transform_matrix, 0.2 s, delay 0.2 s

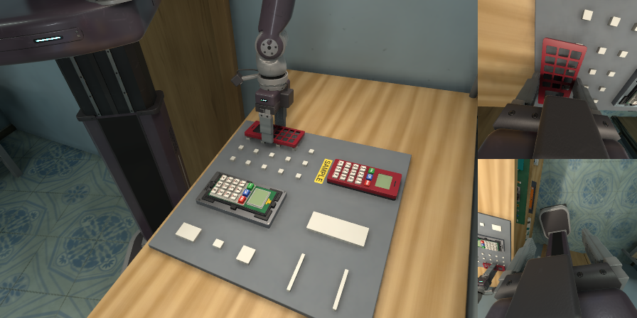R 340 -76 287, 0 0 -100, 0 -100 0, 94. L 24 447 36, 9 -4 -100, 87 -48 10, 66. Base. Camera 716 427 572, -74 -9 -67, -1 99 -12
right matrix: 1.000 0.000 -0.001 0.340 0.000 -1.000 -0.002 -0.076 -0.001 0.002 -1.000 0.287; gripper: 0.094
left matrix: 0.482 0.872 0.090 0.024 0.876 -0.480 -0.038 0.447 0.010 0.098 -0.995 0.036; gripper: 0.066
base: 0.000 0.000 0.000

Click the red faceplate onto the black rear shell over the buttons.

right matrix: 1.000 0.000 -0.001 0.340 0.000 -1.000 0.000 -0.077 -0.001 0.000 -1.000 0.287
left matrix: 0.694 0.720 0.012 0.041 0.720 -0.694 -0.005 0.439 0.004 0.012 -1.000 0.062; gripper: 0.056
